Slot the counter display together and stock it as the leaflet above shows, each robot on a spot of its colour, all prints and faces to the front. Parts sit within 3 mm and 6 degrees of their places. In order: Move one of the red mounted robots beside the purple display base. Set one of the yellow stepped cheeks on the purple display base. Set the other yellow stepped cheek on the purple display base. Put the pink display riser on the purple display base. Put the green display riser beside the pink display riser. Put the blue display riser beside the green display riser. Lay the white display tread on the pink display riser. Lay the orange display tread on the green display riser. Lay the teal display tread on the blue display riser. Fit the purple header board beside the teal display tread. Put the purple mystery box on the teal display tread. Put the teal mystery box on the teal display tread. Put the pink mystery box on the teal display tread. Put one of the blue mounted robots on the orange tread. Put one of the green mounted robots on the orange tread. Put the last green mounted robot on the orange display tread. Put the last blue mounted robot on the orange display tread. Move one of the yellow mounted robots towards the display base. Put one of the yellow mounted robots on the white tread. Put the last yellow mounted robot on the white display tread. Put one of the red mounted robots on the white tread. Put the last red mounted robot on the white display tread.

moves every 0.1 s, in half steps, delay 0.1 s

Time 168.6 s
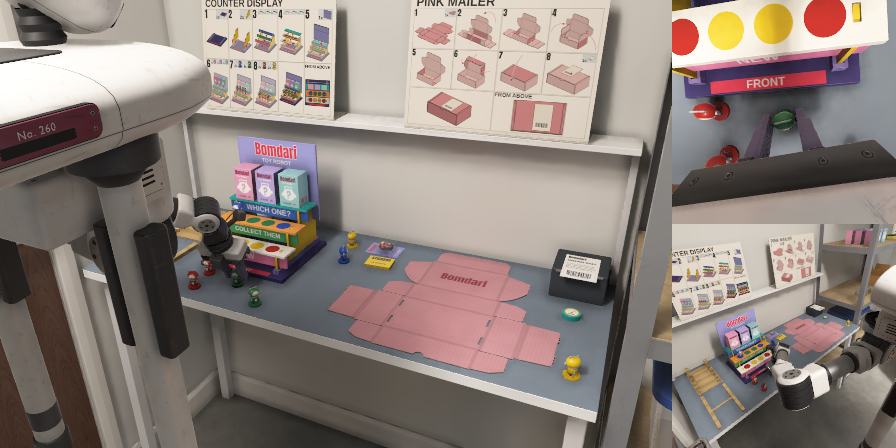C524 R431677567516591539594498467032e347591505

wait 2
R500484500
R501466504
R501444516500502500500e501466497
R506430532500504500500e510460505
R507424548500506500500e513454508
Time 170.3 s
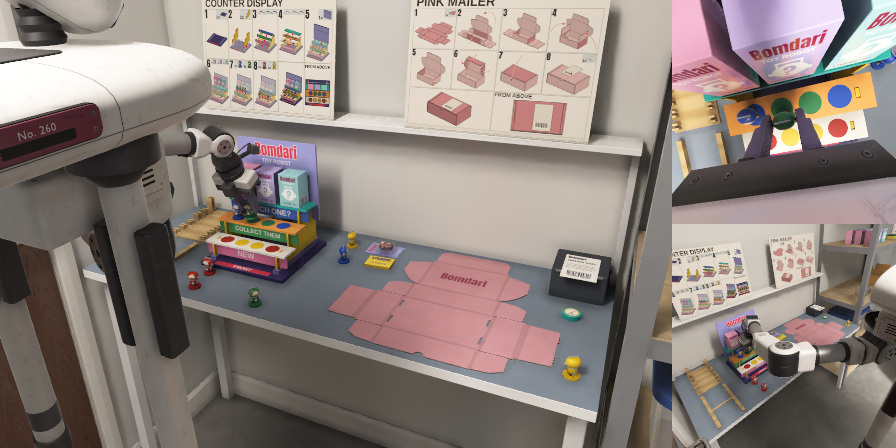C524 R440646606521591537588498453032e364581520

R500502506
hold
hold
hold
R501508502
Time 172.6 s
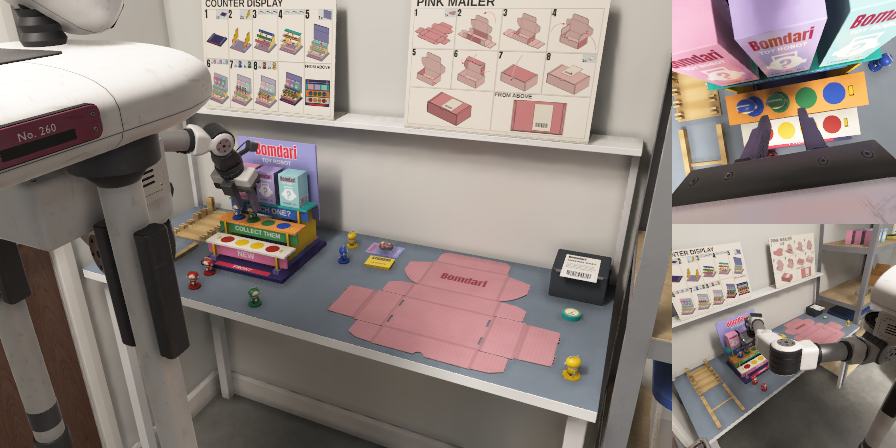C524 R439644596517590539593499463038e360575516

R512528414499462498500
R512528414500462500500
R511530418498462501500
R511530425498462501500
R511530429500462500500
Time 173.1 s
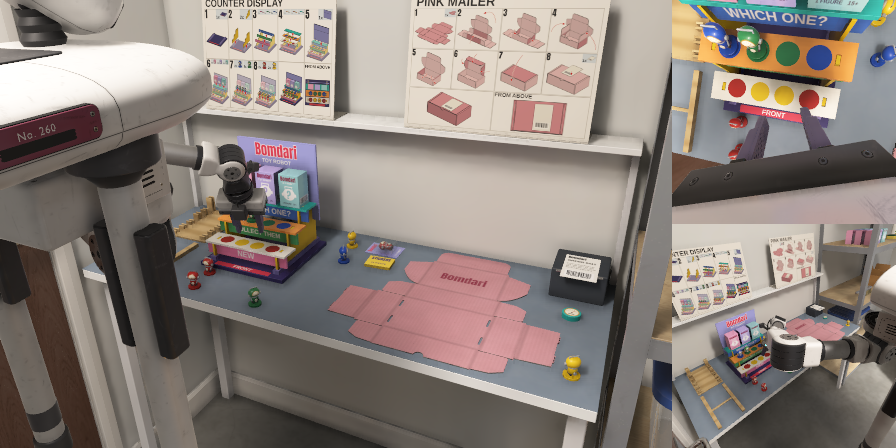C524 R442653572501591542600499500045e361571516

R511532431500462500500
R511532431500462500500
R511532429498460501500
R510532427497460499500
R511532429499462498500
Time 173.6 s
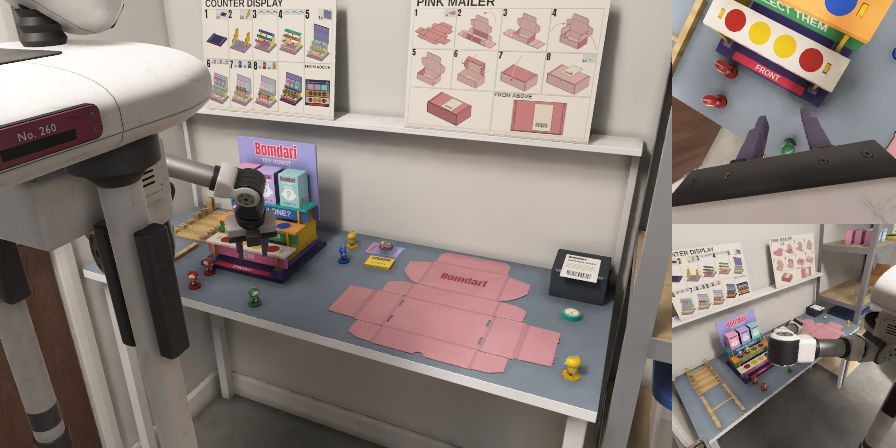C524 R444661553486591539594499535045e368576522

R510530434500466500500
R509528443500470500500
R505524458498478501500
R503518472498486501500
R502510487500492500500
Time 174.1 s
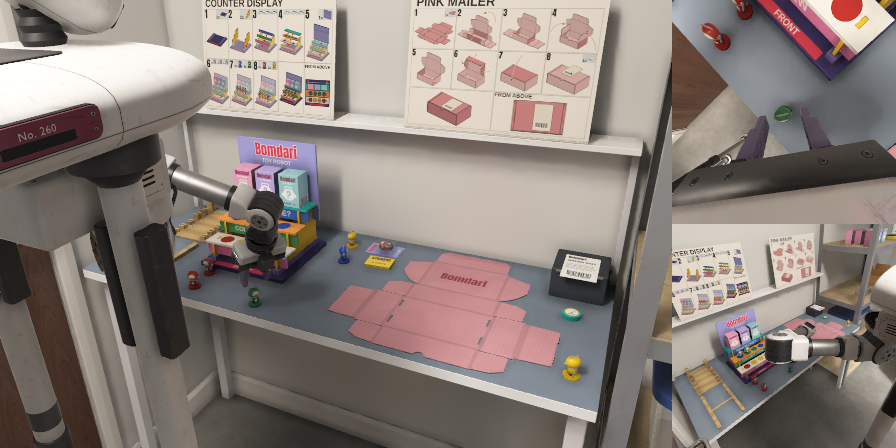C524 R446667540477591535583500555045e376582527

R501504496
hold
hold
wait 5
R497512505
R495526510
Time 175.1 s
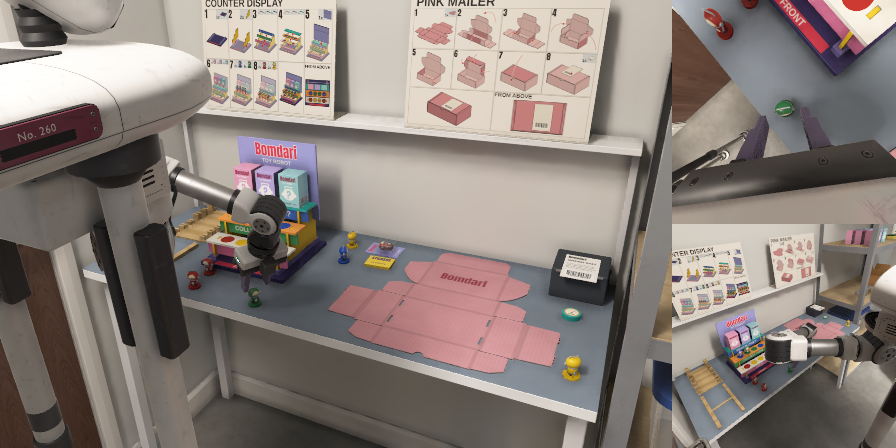C524 R446669540476591535582500557045e376583528

R494534513
R492534513
R493528511
R494520508
R497510503
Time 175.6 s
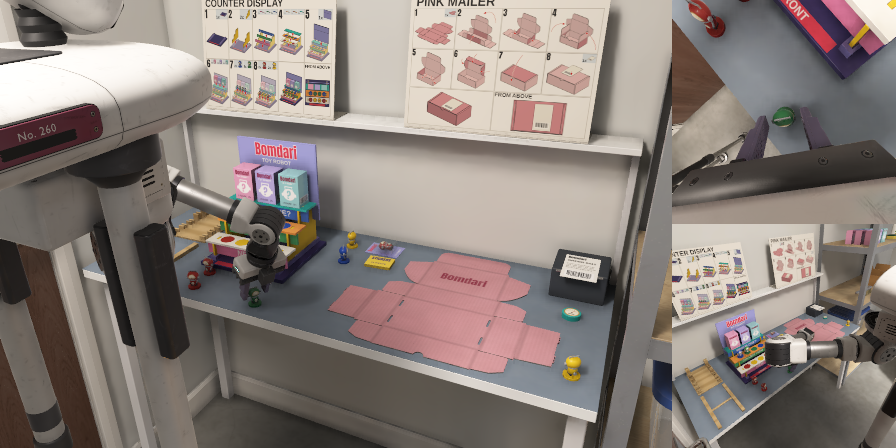C524 R444676542476591534582500557045e376587528

Re497506499
R500500500
R500500500500500500485
hold
hold
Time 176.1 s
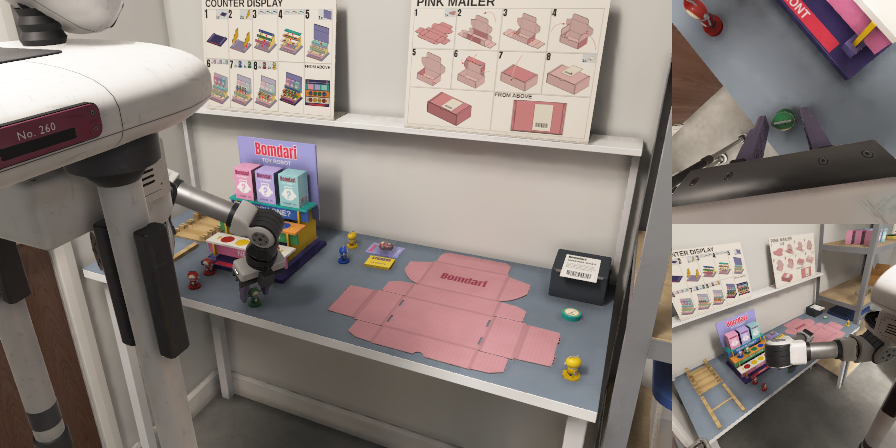C524 R444677543476591534582500557039e375588528

hold
hold
hold
R501484502500502500500
R502468508500504500500
R504458526500512500500
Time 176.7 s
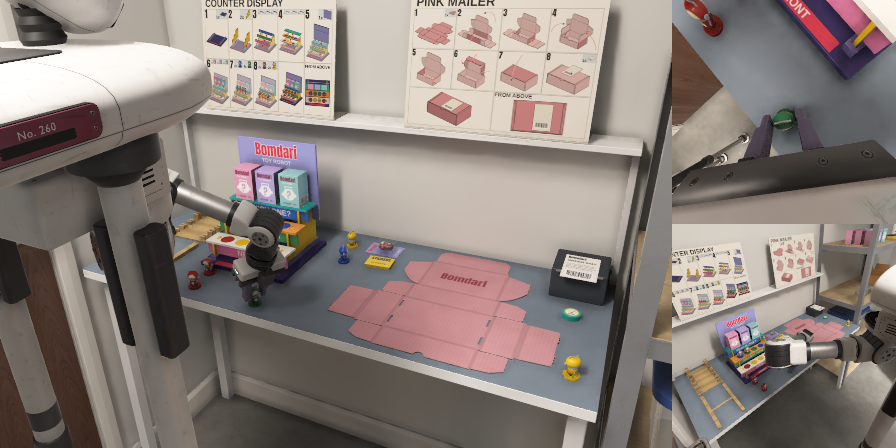C524 R444674543477591535583500556032e375585527

R504454545498520501500
R506444563498528501500e482460483
R508436575500534500500e479460480
R506436578500538500500e478462478
R505442574500538500500
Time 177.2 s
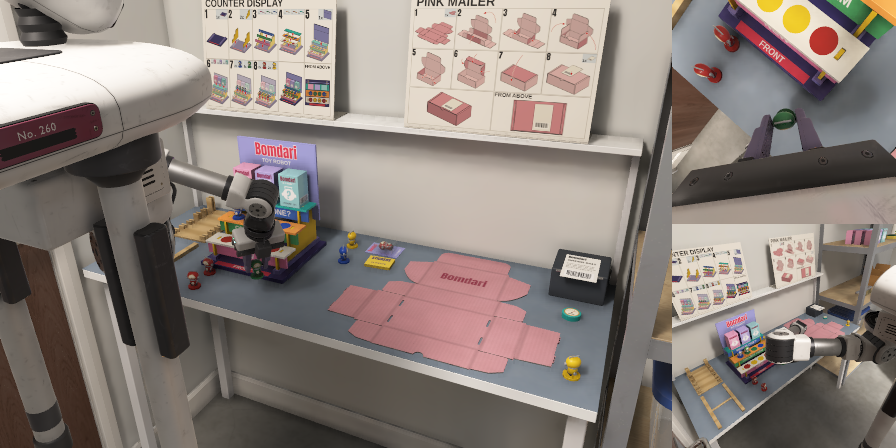C524 R446661558485591538593500536032e370575523

R506454570502538499500
R505464568502538499500
R505474568502538499500
R505480566500536500500
R504484564500536500500
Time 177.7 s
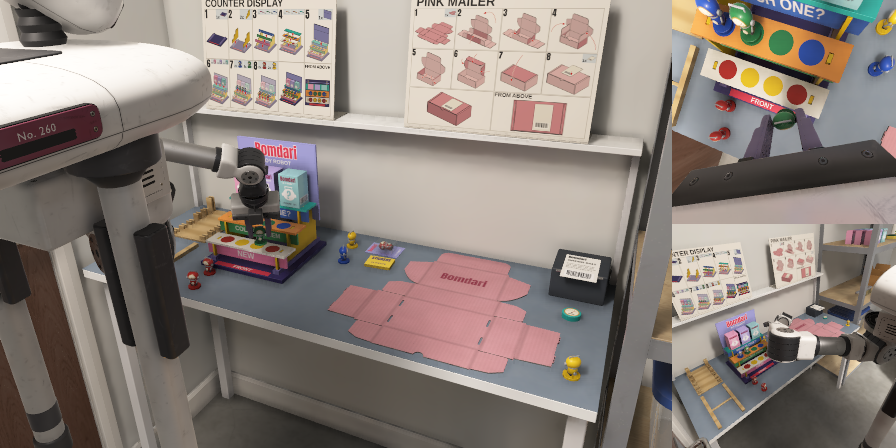C524 R448650578501591542600499499032e367571520

R506486563500538500500
R506490563502538499500e497524505
R506492563502536499500
R504494558500534500500
R504496551500530500500
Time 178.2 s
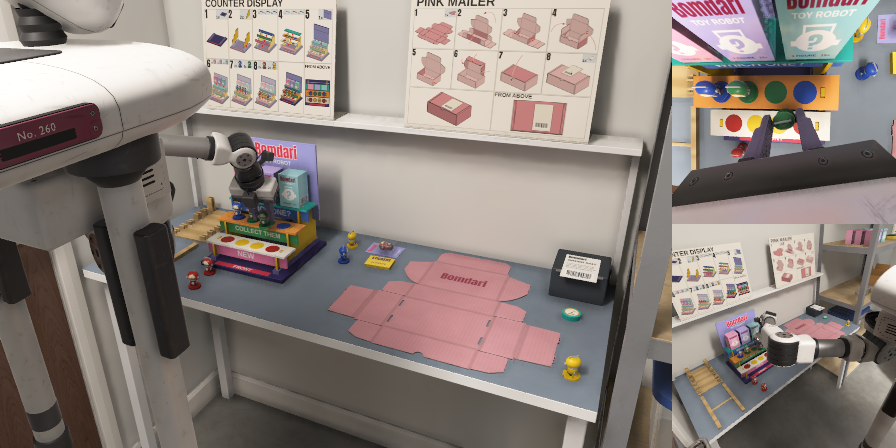C524 R449647593514591540595498469032e367576521

R504500539500522500500
R505502528500516500500
R502502514
R499502504502502499500
hold
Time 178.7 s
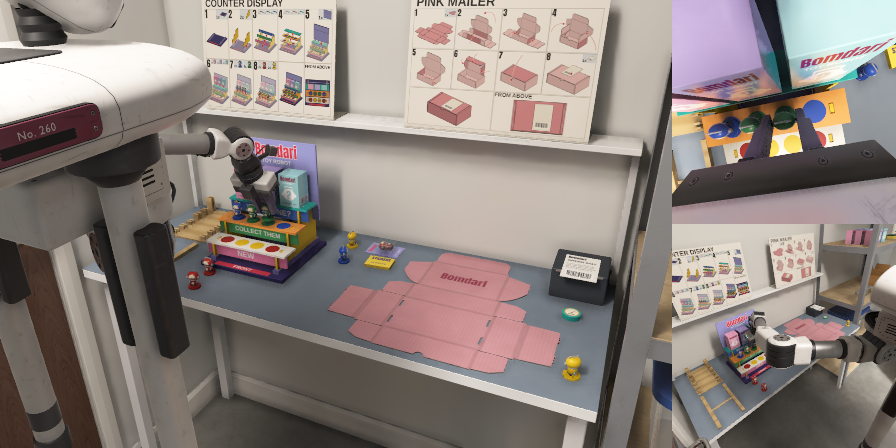C524 R450647601521591537589498455032e369579523

hold
hold
R501506502
R501514504
R501516504500498500500
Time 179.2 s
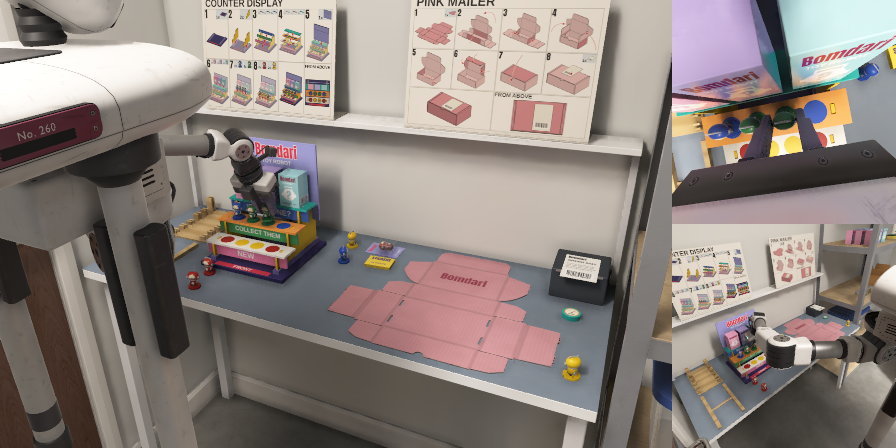C524 R450648601521590537589498455032e369580523

R501514502500498500506
hold
hold
R500502500
hold
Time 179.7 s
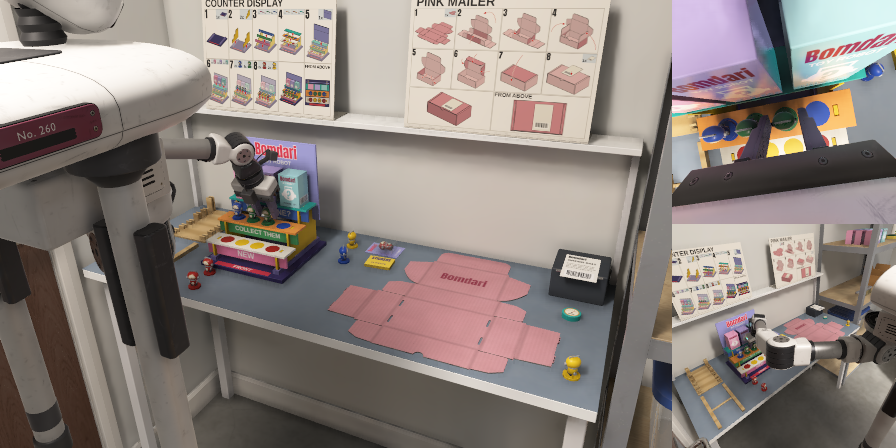C524 R450650601520590538590498456038e369581523

hold
hold
R498484492
R495468485
R494458483500498500500
R503462482500492500500
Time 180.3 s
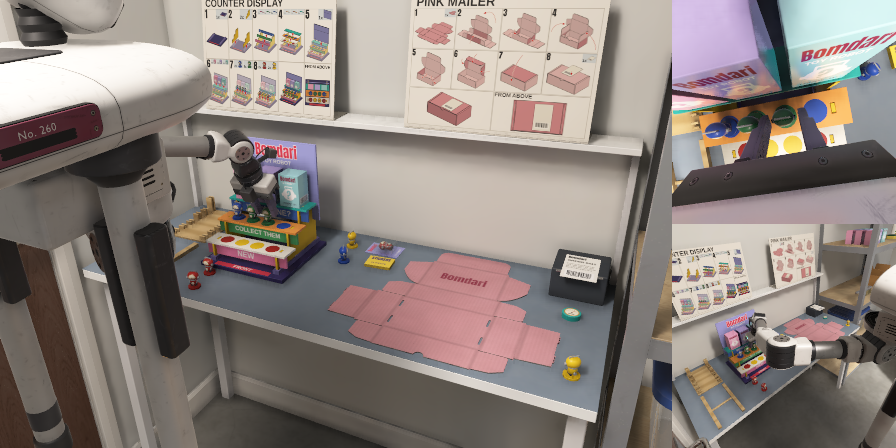C524 R450646599520590538590498456038e367577522

R524470477500474500500
R548478474498454501507
R567486468499438503500
R577496466501428502500
R579510472502422499500
